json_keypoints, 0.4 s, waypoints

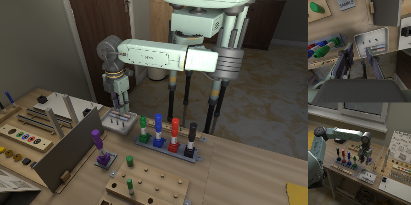R 631 -90 882, 1 -1 -100, -5 -100 1, 36. Base. Camera 1020 357 1355, -64 -46 -62, -57 82 -2
{"arm": {"points": [630.7, -88.8, 1001.9, 632.8, -61.7, 881.7, 630.1, -117.7, 882.1]}, "base": [0.0, 0.0, 0.000]}

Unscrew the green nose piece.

{"arm": {"points": [629.6, 9.0, 1038.9, 639.6, 35.1, 918.9, 619.6, -17.2, 919.0]}}
